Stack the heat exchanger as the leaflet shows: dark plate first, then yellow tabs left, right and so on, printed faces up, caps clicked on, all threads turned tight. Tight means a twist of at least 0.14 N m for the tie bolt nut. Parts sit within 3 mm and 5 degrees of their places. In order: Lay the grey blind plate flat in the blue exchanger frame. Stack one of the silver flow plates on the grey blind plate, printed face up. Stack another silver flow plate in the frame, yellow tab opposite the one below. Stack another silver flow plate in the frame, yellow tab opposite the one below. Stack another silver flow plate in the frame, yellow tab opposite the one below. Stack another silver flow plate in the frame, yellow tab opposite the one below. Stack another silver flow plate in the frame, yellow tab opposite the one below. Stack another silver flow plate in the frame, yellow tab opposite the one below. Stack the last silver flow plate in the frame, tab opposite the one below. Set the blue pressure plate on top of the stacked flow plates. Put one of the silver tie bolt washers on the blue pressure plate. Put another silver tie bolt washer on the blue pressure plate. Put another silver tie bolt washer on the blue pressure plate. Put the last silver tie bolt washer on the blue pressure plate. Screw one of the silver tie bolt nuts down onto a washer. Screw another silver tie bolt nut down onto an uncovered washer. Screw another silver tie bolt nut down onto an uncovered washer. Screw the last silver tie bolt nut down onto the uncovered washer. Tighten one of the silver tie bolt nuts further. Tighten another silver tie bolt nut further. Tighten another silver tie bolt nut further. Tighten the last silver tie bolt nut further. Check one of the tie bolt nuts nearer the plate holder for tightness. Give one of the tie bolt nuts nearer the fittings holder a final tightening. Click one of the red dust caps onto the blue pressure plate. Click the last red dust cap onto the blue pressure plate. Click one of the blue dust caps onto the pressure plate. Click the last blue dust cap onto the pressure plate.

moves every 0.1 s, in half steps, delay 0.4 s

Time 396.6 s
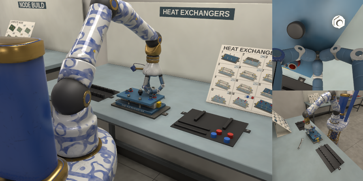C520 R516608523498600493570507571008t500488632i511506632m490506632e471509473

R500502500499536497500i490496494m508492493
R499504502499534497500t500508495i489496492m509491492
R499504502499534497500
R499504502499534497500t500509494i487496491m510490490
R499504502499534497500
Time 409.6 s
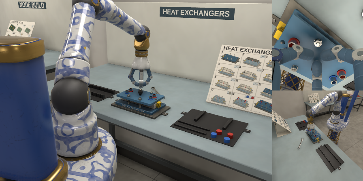C520 R503602528498600498591501459014t500485633i512508632m486507633e455508475

R498510441500428494500
R499514459500440496500
R500520478498454495500
R501524492500466496500
R498524499499476497500
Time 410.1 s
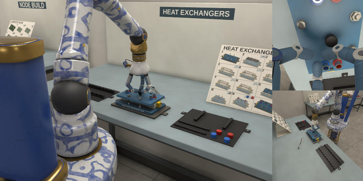C520 R502602509503600503594496533015t500484633i514508632m486508632e457495458

R500520500498486499500
R500512500500494500500
hold
hold
Rt500503500i498499500m502499500
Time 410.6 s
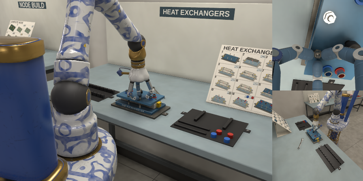C520 R502608505506600504577493564015t500484633i514508632m486508632e459494454

Rt500505500i496498500m504498500
Rt500505500
Rt500500499i500500501m504498500
Rt500503498i497498498m503498498
Rt500508494i490494492m510495492
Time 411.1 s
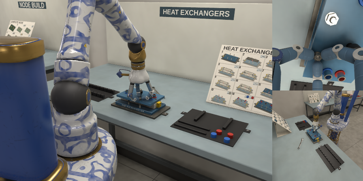C520 R502609505505600504576493565013t500486633i513507632m487507632e459494455

Rt500511493i486492489m512493490
hold
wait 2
R500500500502540501500
R500500500505578504500
R500500500505572504500t500510493
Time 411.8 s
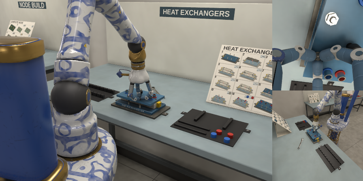C520 R502609505505600504576493565008t500488633i511506632m490506632e459494455

R500500500502548501500t500511492i486492489m513492489
R502500501502536501500i485492488
R502500501502534501500t500513490i483491486m515491487
R502500501502532501500i483491485m516491486
R502500501502532501500
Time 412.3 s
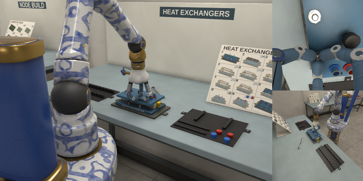C520 R502609505505600504595494531008t500488633i511506632m490506632e457495456

R502500501504532501500
R502500501504532501500e486504507
R502500501502534501500
R502500501502532501500
R502500501502524501500m515489486
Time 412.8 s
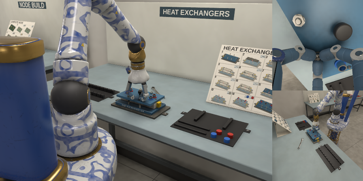C520 R502609505506600504600494502008t500488633i511506632m490506632e455495458

R502500501502516501500
R501500503500512500500
R501500503500512500500t500514489i480493484m514488486
R502500501500512500500
R500500500500498500500
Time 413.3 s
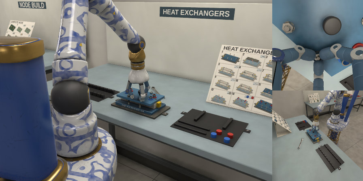C520 R502609505505600504596496472009t500488633i513505632m491507632e452496459

hold
Ri479494484m514486486
hold
hold
R500498500t500512492i484494488m512490489
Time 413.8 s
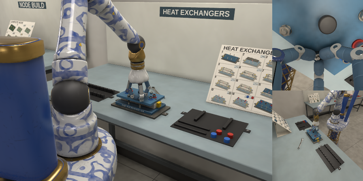C520 R502609505506600504594496465009t500488633i513504632m491508632e452496459

R500492500t500505497i493498496m505495496
R500472500t500499500i501500500m499500500
R503452499500500500500t500498500m499501500
R513462490500492500500t500495500i504502500m496503500
R526486484498480499500t500491500i508506501m491504501
R545496473496466500500i506505500
R560494463496452500500
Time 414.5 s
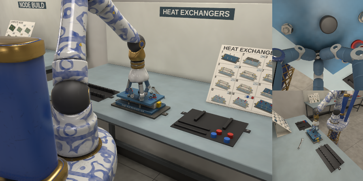C520 R502607505506600504594496467007t500488633i511505632m492506632e451495458

R578492449496438499500i501502500m497501500
R591492439494426498500
R602496433494416500500
R610502428494410500500
R613504427494408500500
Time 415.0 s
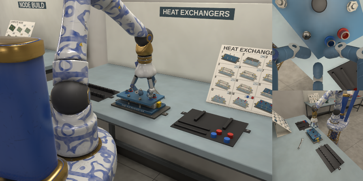C520 R511601499505600503599496491025t500479633i519509632m483511633e457493454

R611504426494408500500
R613504427496408500500
R608506429496412500500
R596506437498420499500e569530489
R582506446498432499500e559528487
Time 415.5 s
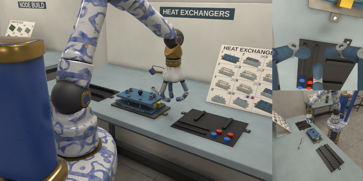C520 R538601481503600502578497563027t500478633i519510632m482511632e474495451

R565512455498448499500
R555522464498462499500
R543538472500478500500
R534552479501490498500
R526554482
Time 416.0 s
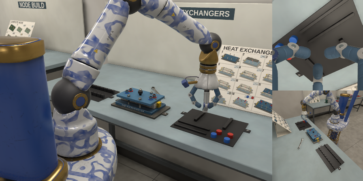C520 R564602463500600500513500599027t500478633i519510632m482511633e494503447

R519546486
R510528491
R503510497
hold
hold
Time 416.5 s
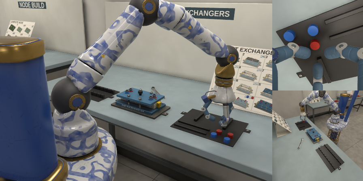C520 R576612456500600500493500600027t500478633i519510632m482511633e505511446

hold
R497508503500492500500
R492518503499484502500
R493524502499486502500
R496522499
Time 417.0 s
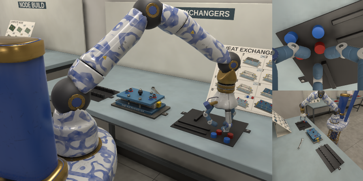C520 R577616455501600500494500600027t500478633i519510632m482511633e507513445

R500514500
R500504500
hold
hold
Rt500504500i498499500m502498500
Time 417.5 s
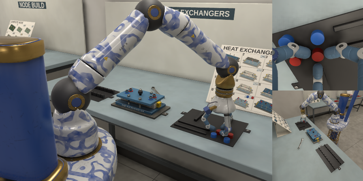C520 R576621455500600500485500599027t500478633i519510632m482511633e509514446

Rt500506500i496498500m504497500
Ri496498500
Rt500504500i496498500m504498500
Rt500504500i496498500m504498500
Rt500500499i499500499m501500499
Rt500502497i495498496m505497496
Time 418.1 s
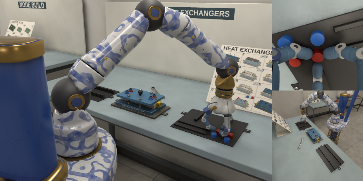C520 R576621455500600500485500599020t500483633i516509632m484509633e509515446

hold
R500498500t500503499i495497498m505497498
R499488502t500503499i496497498
R495474507m504498498
R483454517500496500500
R467436530500494500500
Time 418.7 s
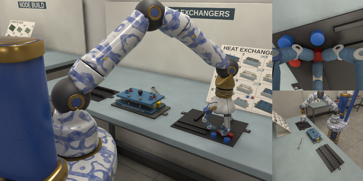C520 R576621455500600500485500599015t500485632i513508632m487508632e509515446

R448422544500494500500
R436420558500492500500
R420444572500492500500i497497498m503496498
R409474582499492502500
R403492586499492502500
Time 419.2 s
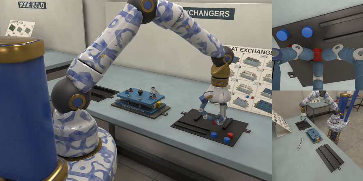C520 R571610460500600500483500599015t500484633i513508632m487508632e503509446

R403498588499492502500
R403498588499492502500
R403498588499494502500
R401500588502494501500e454496525
R401500588502492501500
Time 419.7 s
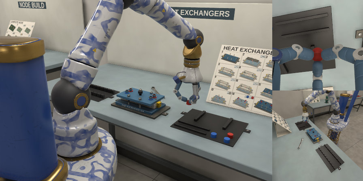C520 R548600480501600500475500597015t500484633i514508632m487507632e486499448

R403500586501492503500
R403500586499492502500
R403500586500492500500
R404500585502492501500
R414500576502494501500
